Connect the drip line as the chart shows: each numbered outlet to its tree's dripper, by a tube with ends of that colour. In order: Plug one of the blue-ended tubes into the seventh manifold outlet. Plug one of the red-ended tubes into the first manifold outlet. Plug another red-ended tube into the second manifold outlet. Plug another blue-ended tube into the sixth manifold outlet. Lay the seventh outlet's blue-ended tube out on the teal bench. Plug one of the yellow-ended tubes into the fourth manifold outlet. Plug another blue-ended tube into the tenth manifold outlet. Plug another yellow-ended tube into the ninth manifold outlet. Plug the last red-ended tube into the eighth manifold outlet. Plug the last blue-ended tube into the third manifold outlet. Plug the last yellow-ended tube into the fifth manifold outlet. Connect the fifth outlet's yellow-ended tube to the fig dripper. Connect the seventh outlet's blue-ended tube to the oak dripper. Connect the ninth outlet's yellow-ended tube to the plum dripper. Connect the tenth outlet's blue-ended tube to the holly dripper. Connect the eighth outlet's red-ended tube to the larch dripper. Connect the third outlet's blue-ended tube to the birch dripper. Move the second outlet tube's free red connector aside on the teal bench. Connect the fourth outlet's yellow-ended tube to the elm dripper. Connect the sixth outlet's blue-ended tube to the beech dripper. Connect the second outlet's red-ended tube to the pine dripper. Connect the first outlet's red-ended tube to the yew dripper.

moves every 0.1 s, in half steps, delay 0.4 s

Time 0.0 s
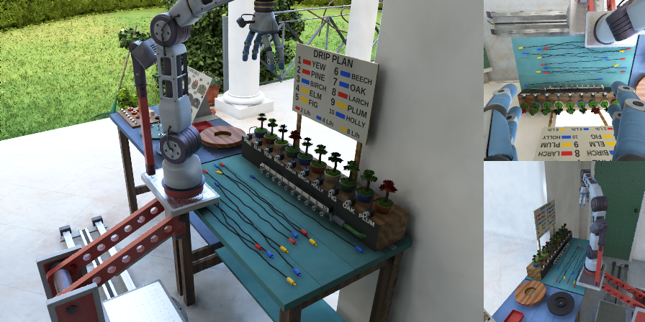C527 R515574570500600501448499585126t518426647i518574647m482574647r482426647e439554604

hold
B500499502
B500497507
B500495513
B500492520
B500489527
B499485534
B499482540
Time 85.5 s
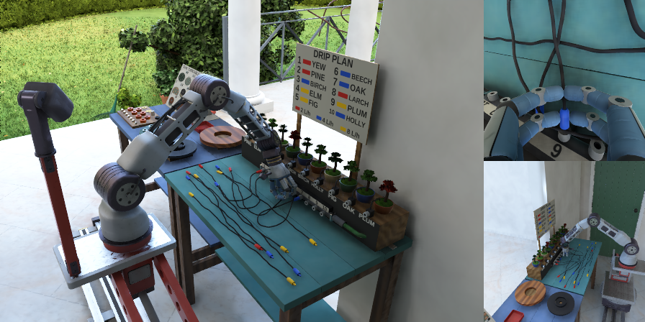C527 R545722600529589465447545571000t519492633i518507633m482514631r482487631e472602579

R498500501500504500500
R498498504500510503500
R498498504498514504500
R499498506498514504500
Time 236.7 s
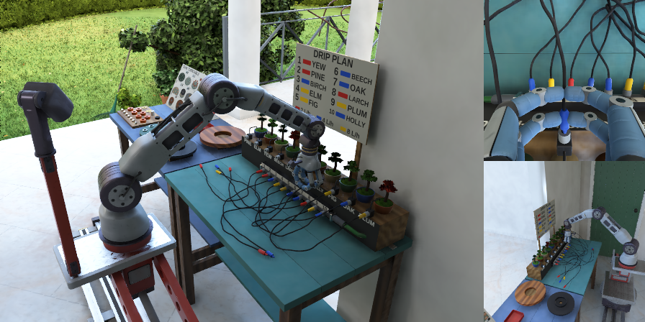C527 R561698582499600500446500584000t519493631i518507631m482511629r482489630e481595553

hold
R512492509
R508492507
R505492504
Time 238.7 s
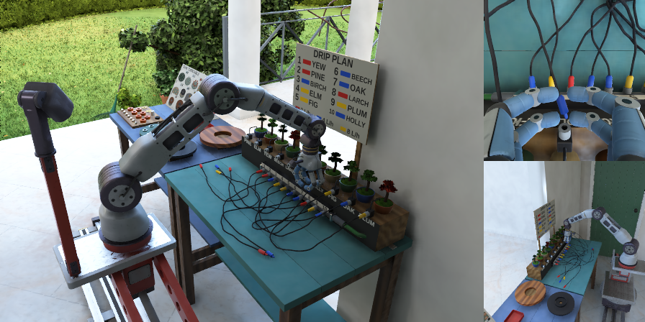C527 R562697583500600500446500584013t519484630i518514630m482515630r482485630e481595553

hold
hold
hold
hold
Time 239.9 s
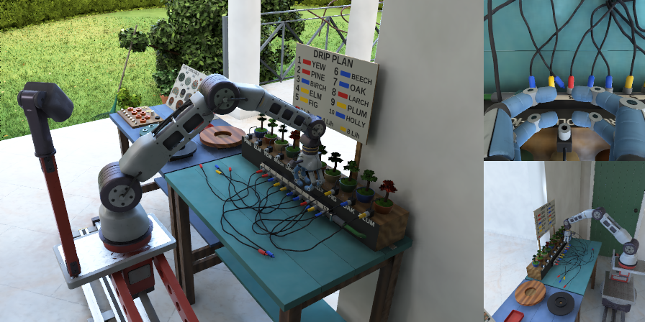C527 R562697582500600500446500584017t519484631i518517631m482517630r482483630e481595553

R471538440491474482500
R479540444494470482500
R489542451497470482500
R496538458498474484500
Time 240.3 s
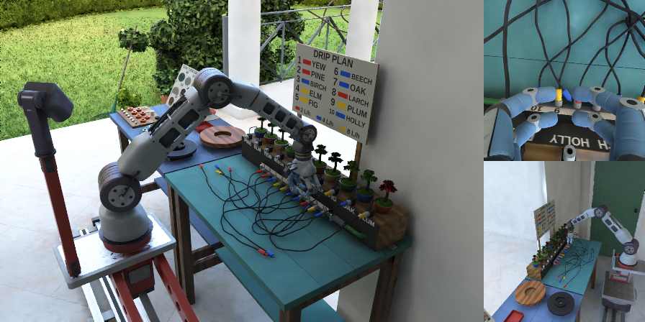C527 R557701574508600495439509579017t519484631i518517631m482517630r482483630e477590551

R498534464498476487500
R499524476497482490500
R499516486500490493500
R498508494500496497500
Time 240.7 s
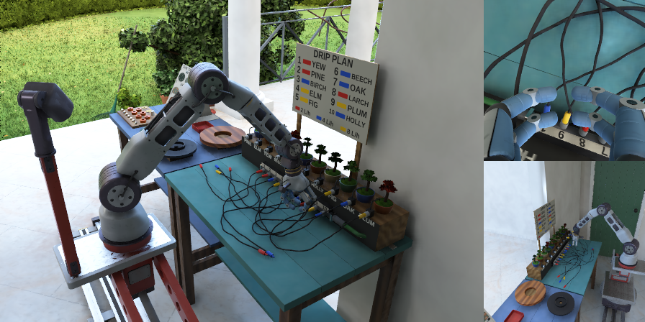C527 R553710563522597495426520564017t519484631i518517631m482517630r482483630e473584546

hold
hold
R498502501500502503500
R498504504499504508500
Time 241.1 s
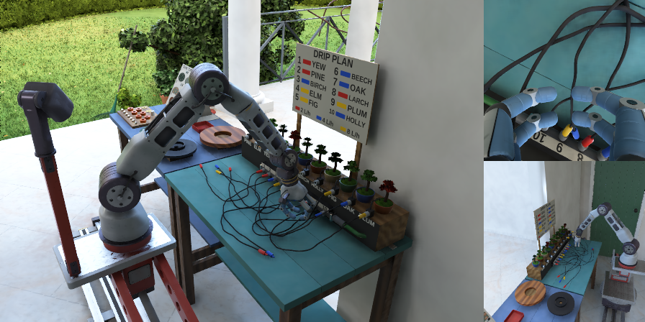C527 R553715558529596497421526555017t519484631i518517631m482517630r482483630e474584544

R495508506498506514500
R492512506497510517500
R495518504498508514500
R498522501
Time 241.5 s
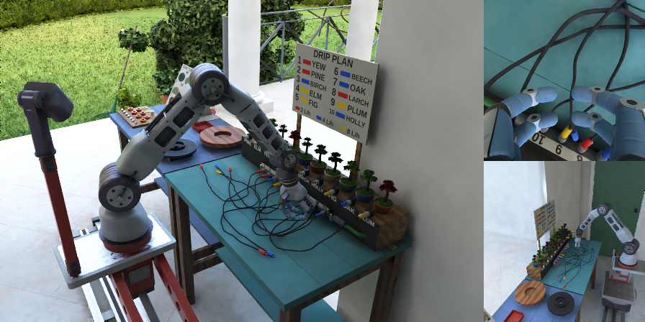C527 R553715558528596497421525555017t519484631i518517631m482517630r482483630e474585544

hold
R500504500
hold
hold
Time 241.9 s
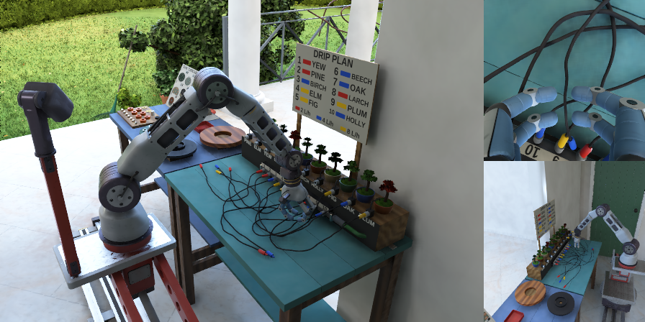C527 R551718559518598494421518559017t519484631i518517631m482517630r482483630e477588545

R496504495500502503500
R493510488499506506500
R490516480499508506500
R488520477499510506500
R490520483499508506500
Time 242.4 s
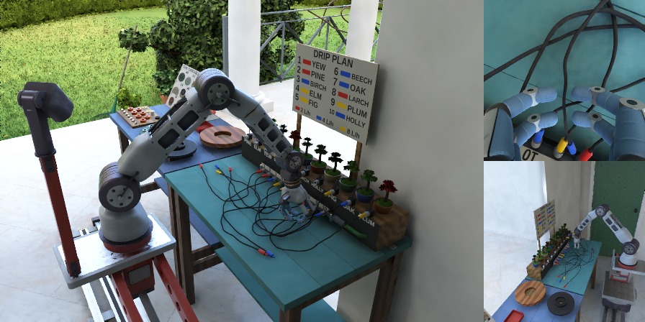C527 R551719559518598494421518559017t519484631i518517631m482517630r482483630e478589546

R493518490
hold
R499504498
hold
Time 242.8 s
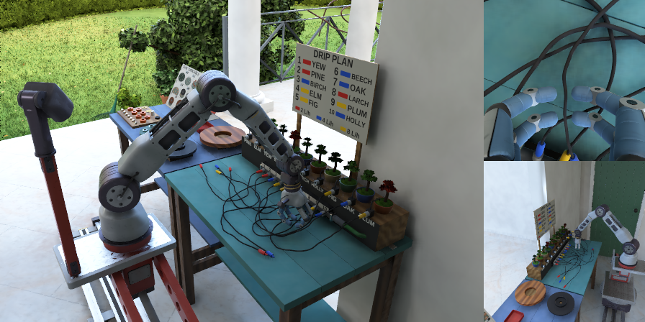C527 R549722555513599493424515563017t519484631i518517631m482517630r482483630e480590544

hold
Rt500501500i500498500m500498500r500502500
Rt500505500i500495500m500495500r500505500
Ri500495500
Rt500504500i500495500m500495500r500505500
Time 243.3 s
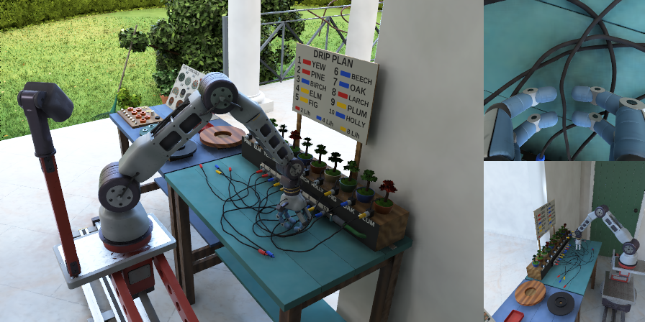C527 R548725554512599492425514564017t519484631i518517631m482517630r482483630e481591544

Rt500503500i500495500m500495500r500505500
Rt500503500i500495500m500495500r500505500
Rt500504500i500495500m500495500r500505500
Rt500504500i500495500m500495500r500505500
Rt500504500i500494500m500495500r500505500
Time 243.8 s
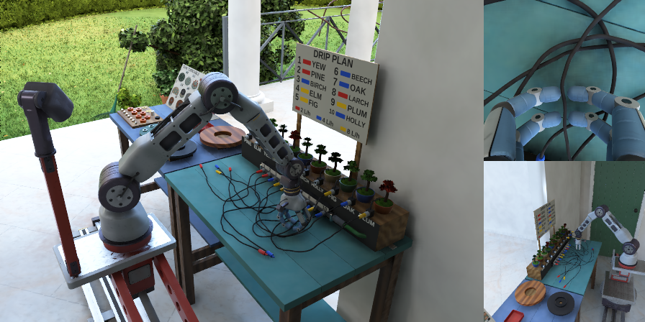C527 R548725554512599492425514564007t519489631i518511631m482512631r482488630e481591544

Rt500505499i500494499m500495500r500505500
R500498500t500501498i500498498m500494499r500506499
R498490501502500499500t500504497i500493496m500496497r500504497
R497480502t500508494i500487492m500490493r500510493
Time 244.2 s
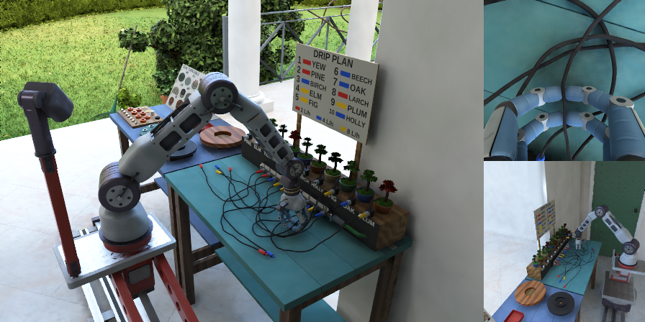C527 R548725554512599492425514564000t519492632i518507632m482507631r482493631e481591544

R495466504503498498500t500512493i500482489m500485489r500515489
R492456503505498496500t500513491i500481487m500483488r500517488
R484450502506500495500t500512492m500484489
R474452502506498495500i500481488r500516489
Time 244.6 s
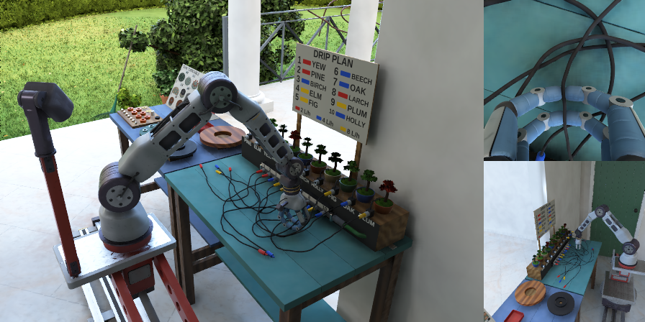C527 R548723554512599493425514565000t519491632i518507632m482505632r482495632e480591544

R476462501506498495500
R483474500
R493488500502500499500
hold
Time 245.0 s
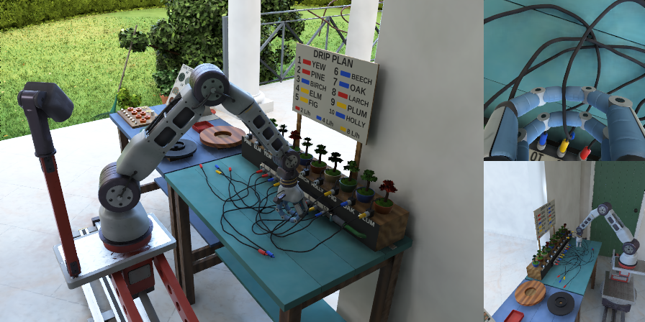C527 R546714555515599496425514564000t519492631i518507631m482505631r482495631e475584542

R500500500
hold
hold
hold
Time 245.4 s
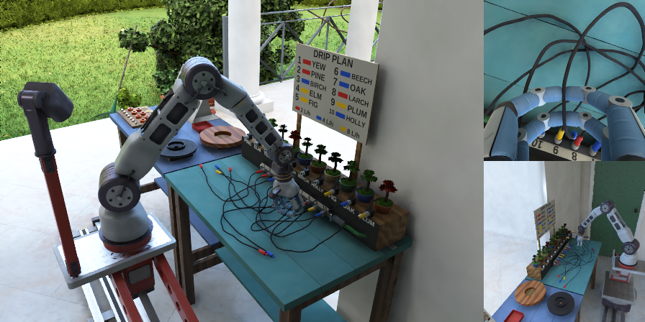C527 R542710555517598499425514564000t519492631i518507631m482505631r482495631e469579541

hold
hold
R494496495500504500500
R484492489501510502500
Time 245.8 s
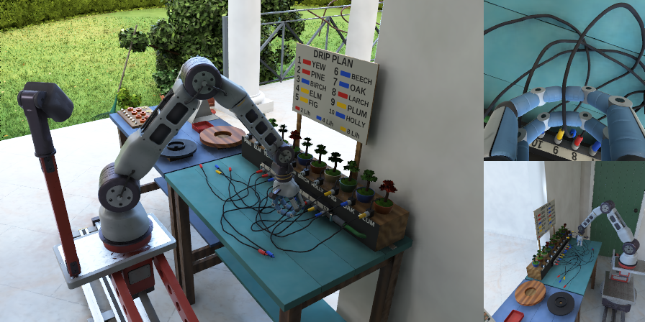C527 R542710555517598499424514564000t519492631i518507631m482505631r482495631e469579541

R471484481502518503500
R460480472502526506500
R450474465502532506500
R447472462503534508500
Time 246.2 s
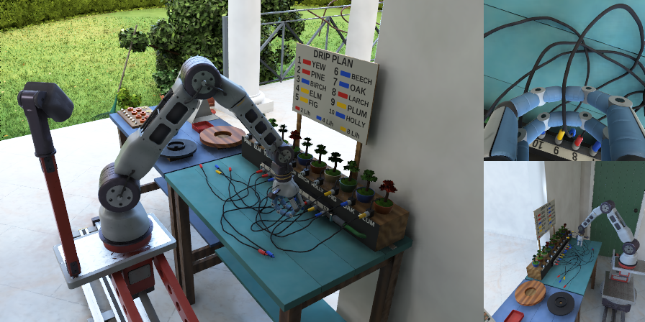C527 R541709555517599499426514566000t519492631i518507631m482505631r482495631e468579540

R449470461505536506500
R452474461505536506500
R460480465504536505500
R471486467504536505500
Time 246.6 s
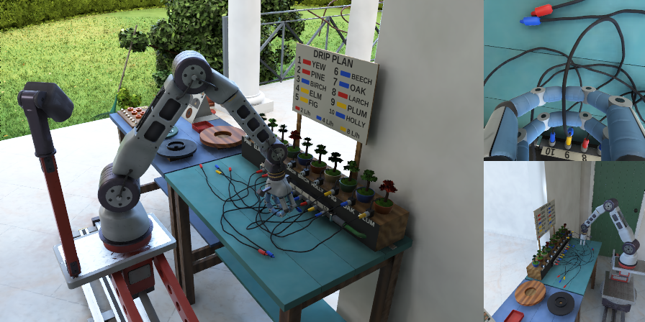C527 R532704549513599497440510579000t519492631i518507631m482505631r482495631e463574537

R483492470504536505500
R493494473502536503500
R497498475502536503500
R497498475502536503500
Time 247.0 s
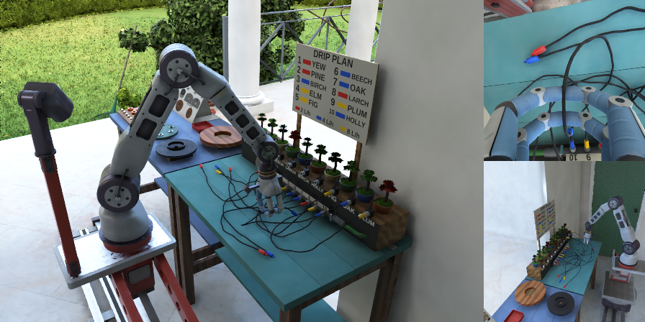C527 R523699541509600498463505593000t519492631i518507631m482505631r482495631e454568533

R498500474501536502500
R498500474501536502500
R498500474502536503500
R501502474502536503500
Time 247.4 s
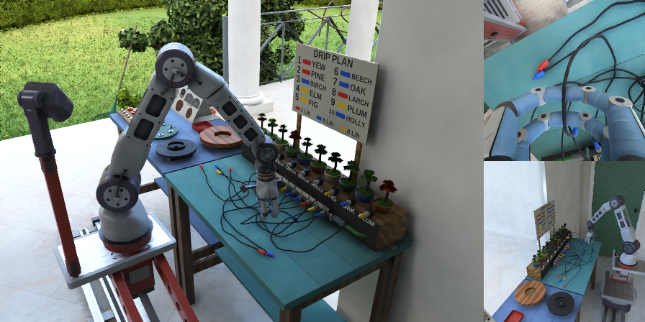C527 R521698535506600498489502599000t519492631i518507631m482505631r482495631e453567530

R507506475503536500500
R512514476503536500500
R519520479501536502500
R525528477501536502500
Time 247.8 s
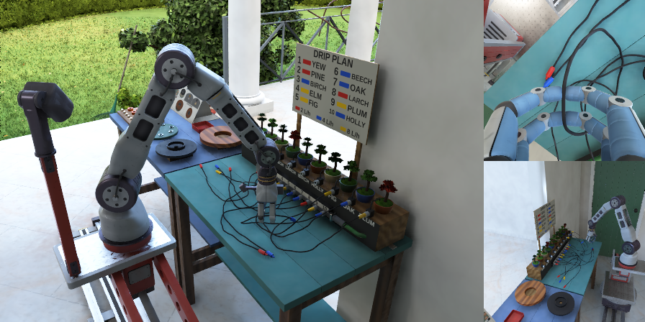C527 R520698530504600498515501599000t519492631i518507631m482505631r482495631e453567527

R528530477500536500500
R528532477500536500500
R531532477501536502500
R531532477501536502500
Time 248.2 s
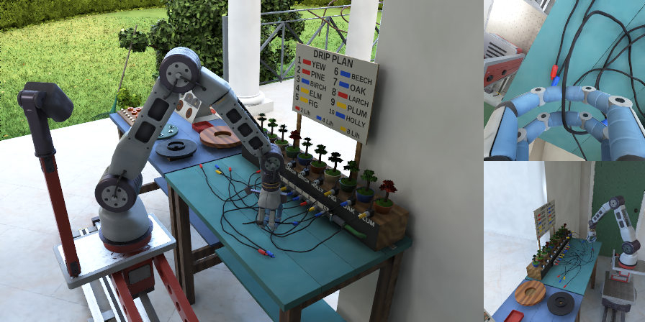C527 R523702525502600499541500591000t519492631i518507631m482505631r482495631e457569525

R531532477500536500500
R529534479502536499500
R522538486503532500500
R514540495501526502500
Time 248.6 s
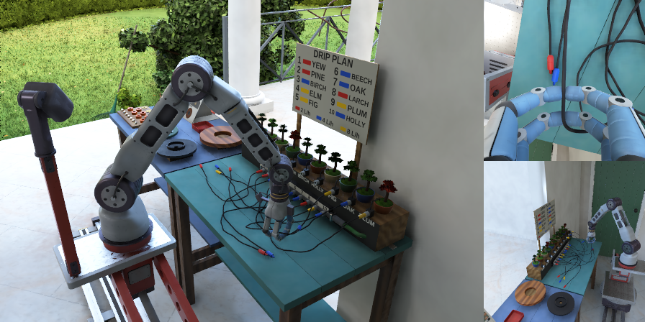C527 R529709520501600499564500577000t519492631i518507631m482505631r482495631e465574523

R500542507500514500500
R490540517
R487534519
R489526516
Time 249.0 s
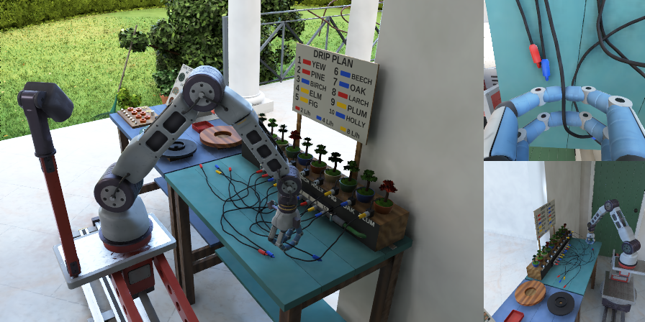C527 R535716516500600500581500559000t519492631i518507631m482505631r482495631e473581520

R493514508
R498504501500502500500
hold
hold
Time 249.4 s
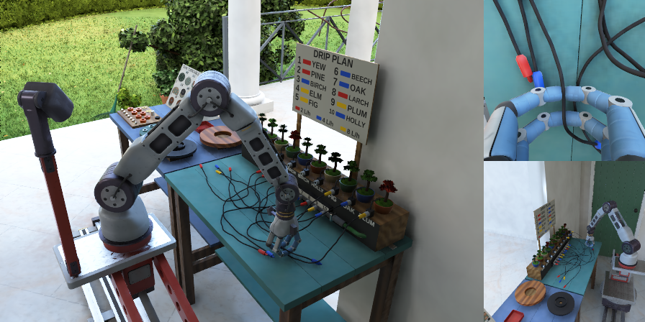C527 R533724519500600500583500556000t519492631i518507631m482505631r482495631e477585521

R500488500
R502474499
R502452499500502500500
R502438496500506500500
